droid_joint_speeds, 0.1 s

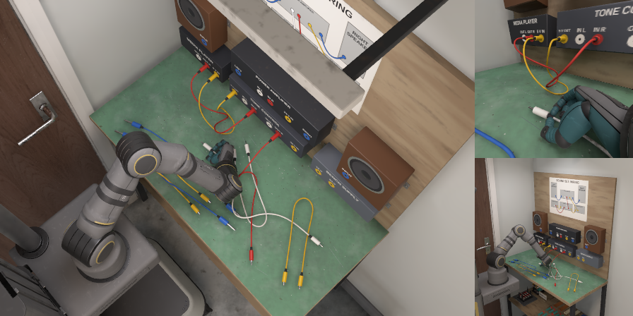R joints -13 48 -34 109 -77 -69 95, 499 48 -2, -13 67 -73, 98 20 1, 2, tips 16 27 90, 16 45 91, 5 36 62. Torso joints 539. Base. Camera 86 -510 1593, 26 28 -92, 73 -68 0

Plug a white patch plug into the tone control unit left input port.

[0.00, 0.00, 0.00, 0.00, 0.00, 0.00, 0.00, 0.96, 0.000, 0.000, 0.000, -0.002, -0.019, -0.001, 0.000, 0.000, 0.000, 0.000, 0.000, 0.000, 0.00]
